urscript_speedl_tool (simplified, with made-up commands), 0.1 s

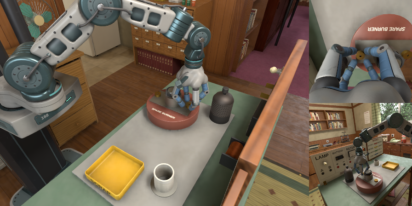R 120 486 607, 0 100 -1, -18 1 98, 34, tips 0 -27 157, 27 0 157, 0 27 157, -27 0 157. Camera 584, -2 63 78, 100 3 0

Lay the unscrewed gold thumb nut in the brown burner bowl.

speedl(in_tool([-0.006, -0.004, 0.010, 0.00, 0.00, 0.00]), a=5)
rq_move(211)
set_thumb([0.000, 0.030, -0.015])
set_index([-0.038, 0.000, -0.024])
set_middle([0.000, -0.042, -0.024])
set_ring([0.035, 0.000, -0.014])
